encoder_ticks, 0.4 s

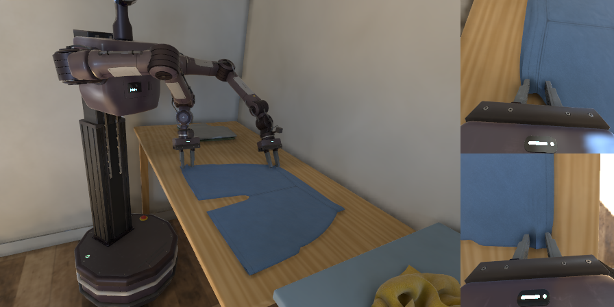R joints 101 -21 -120 99 -69 -2 63, 318 78 16, 22 -16 -96, -57 -82 1, 32. L joints 89 57 -120 78 -24 11 -96, 633 329 18, 48 -32 -82, -56 -83 -1, 31. Torso joints 679. Base. Camera 936 -776 528, -40 83 -39, 88 47 9
3198,1804,684,3175,1263,2029,2769,32,3058,2695,679,2931,1778,2171,952,31,679,0,0,2048

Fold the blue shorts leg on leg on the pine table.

3194,1801,681,3161,1269,2030,2761,18,3052,2696,680,2938,1781,2172,954,17,678,0,0,2048
